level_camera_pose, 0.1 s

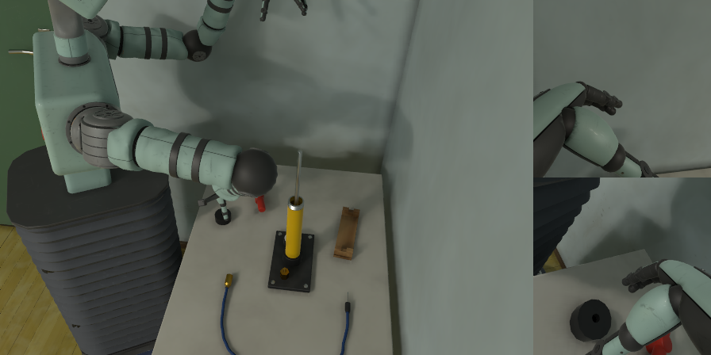R -124 996 934, 0 100 -1, -26 1 97, 81, tips 13 -11 103, 17 89 104, 4 89 105. L 41 499 1102, 16 59 -79, -98 18 -7, 81, tips 13 10 103, 18 -89 104, 3 -90 105. Base. Camera 1799, 0 69 73, 100 0 0
R469749484500600499474501597081t500500500i500500500m500500500 L510625526516559421402518493081t500500500i500500500m500500500 B500500500

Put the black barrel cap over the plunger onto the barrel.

R469750484500600500474500597081t500503501i500498500m500499500
